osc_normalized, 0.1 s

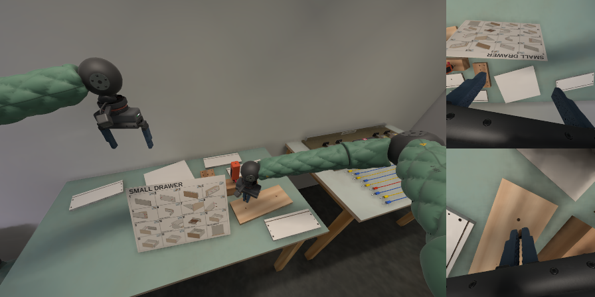R 614 -120 97, 0 0 -100, 50 87 0, 6. L 567 302 486, 0 0 -100, 0 100 0, 110. Base. Camera 150 2 800, 78 0 -62, 0 -100 0

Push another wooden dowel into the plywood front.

[0.000, -0.003, -0.052, 0.000, 0.000, 0.000, 0.99, 0.000, 0.000, 0.000, 0.000, 0.000, 0.000, -1.00, 0.000, 0.000, 0.000]
